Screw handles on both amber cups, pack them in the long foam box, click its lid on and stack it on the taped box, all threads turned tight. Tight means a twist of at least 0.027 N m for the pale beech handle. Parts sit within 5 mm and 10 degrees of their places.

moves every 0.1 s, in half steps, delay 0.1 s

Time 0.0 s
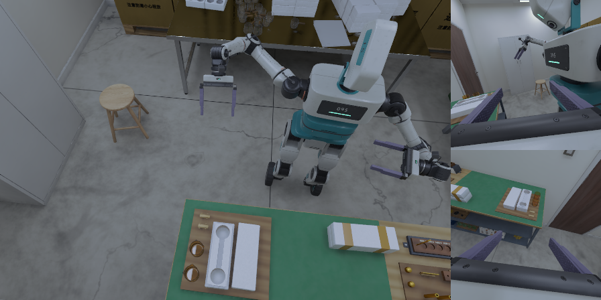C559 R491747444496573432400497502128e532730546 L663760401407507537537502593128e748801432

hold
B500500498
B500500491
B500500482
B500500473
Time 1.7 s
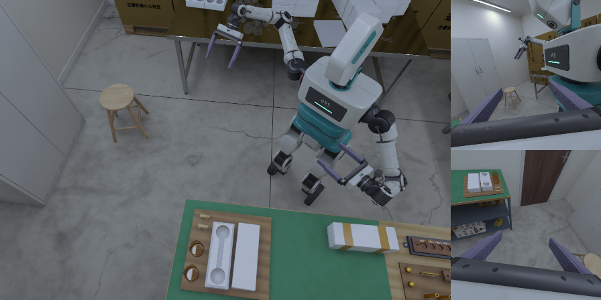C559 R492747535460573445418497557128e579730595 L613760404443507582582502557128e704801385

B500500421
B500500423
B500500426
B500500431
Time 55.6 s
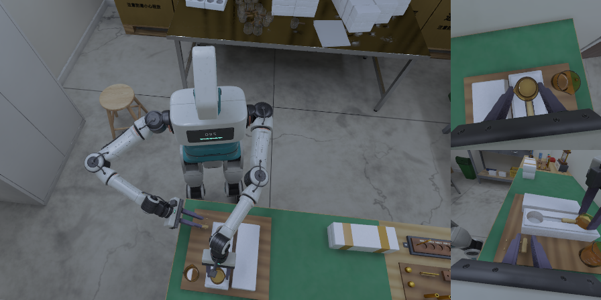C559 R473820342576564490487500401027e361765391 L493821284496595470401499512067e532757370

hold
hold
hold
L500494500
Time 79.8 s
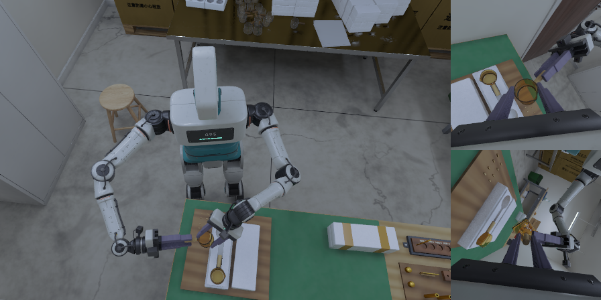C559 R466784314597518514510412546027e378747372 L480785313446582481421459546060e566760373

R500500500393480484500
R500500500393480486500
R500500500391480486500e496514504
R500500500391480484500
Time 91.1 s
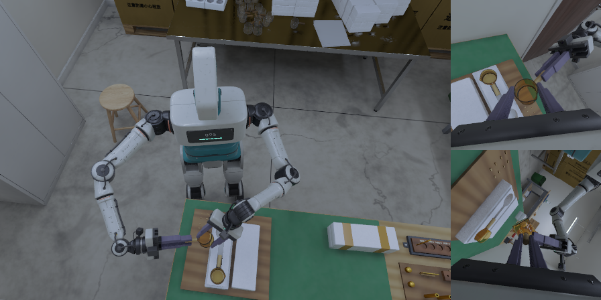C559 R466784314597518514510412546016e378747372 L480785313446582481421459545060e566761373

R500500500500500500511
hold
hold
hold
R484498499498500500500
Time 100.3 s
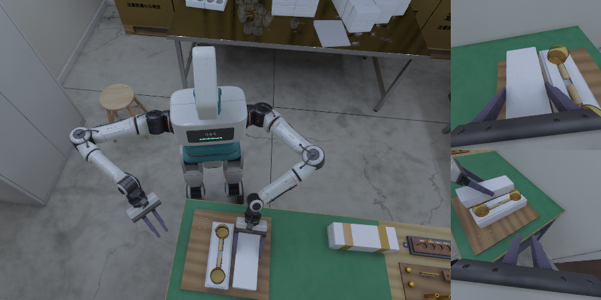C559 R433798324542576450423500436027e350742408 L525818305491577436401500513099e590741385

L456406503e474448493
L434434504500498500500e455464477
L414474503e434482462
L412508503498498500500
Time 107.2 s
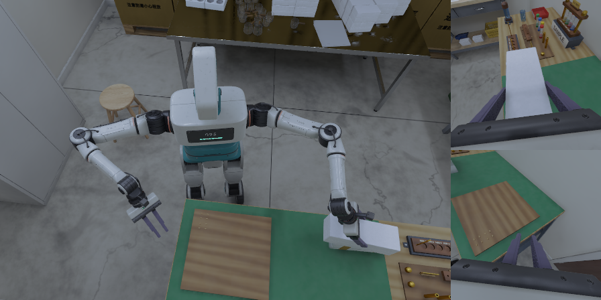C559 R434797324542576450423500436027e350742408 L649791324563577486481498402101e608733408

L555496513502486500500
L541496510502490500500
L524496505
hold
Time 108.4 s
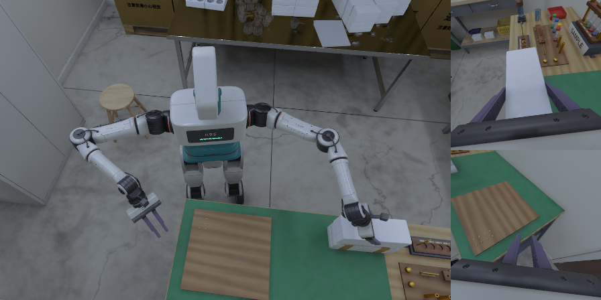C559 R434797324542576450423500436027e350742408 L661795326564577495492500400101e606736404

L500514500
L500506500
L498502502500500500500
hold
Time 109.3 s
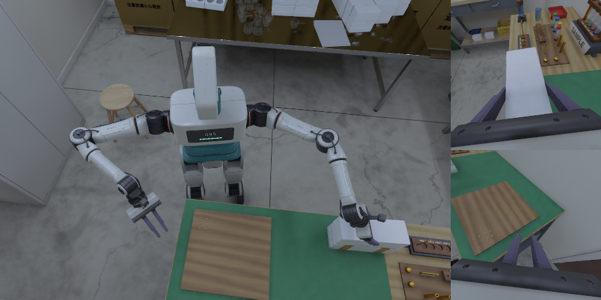C559 R433797324542576450423500436027e350742408 L661798326564576495493500400101e606738403

hold
hold
hold
L498496500
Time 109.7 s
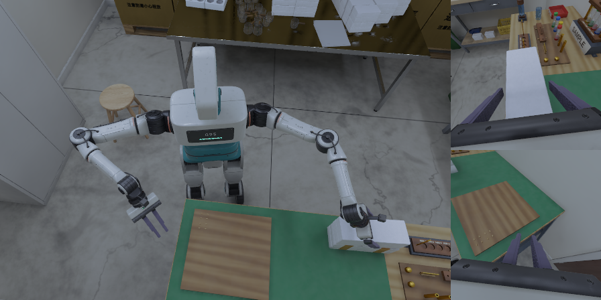C559 R434797324542576450423500436027e350742408 L661798326564577496493500400124e606738403

L490474499
L480450501e500474508
L468430504e499466510
L458422504e496462508
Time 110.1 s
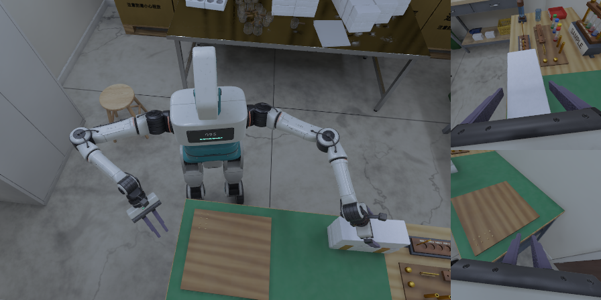C559 R434797324542576450423500436027e350742408 L659793326564577495493500400124e606735404

L452426503
L452438503
L458452504
L466462502
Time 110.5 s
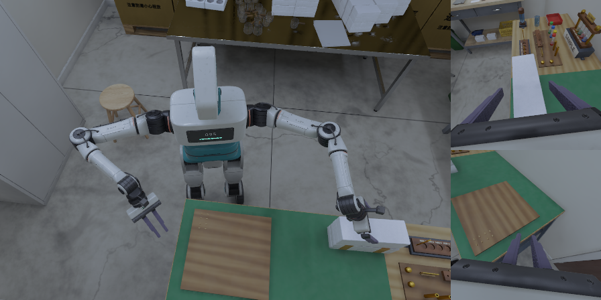C559 R433798324542576450423500436027e350742408 L649777327564577495493500400124e605728406

L480478501
hold
hold
hold
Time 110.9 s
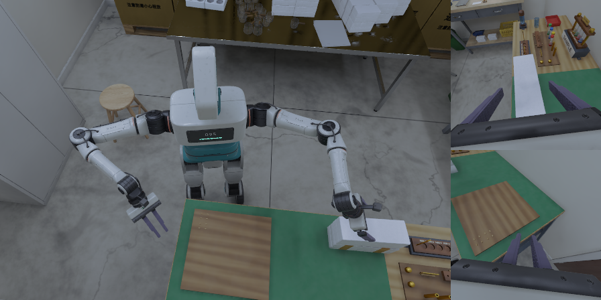C559 R433797324542576450423500436027e350742408 L644772328564577495493500400124e604726406

hold
hold
hold
hold
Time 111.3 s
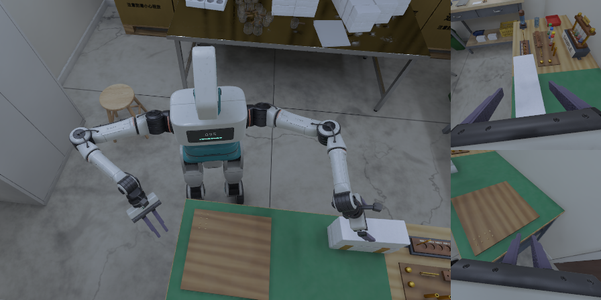C559 R433797324542576450423500436027e350742408 L644772328564577496493500400124e604726405

hold
hold
hold
hold
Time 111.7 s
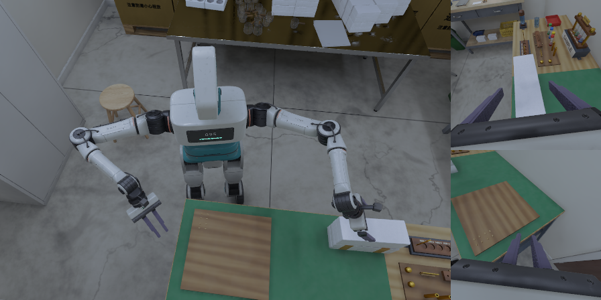C559 R433797324542576450423500436027e350742408 L644772328564577496493500400124e604726405

done
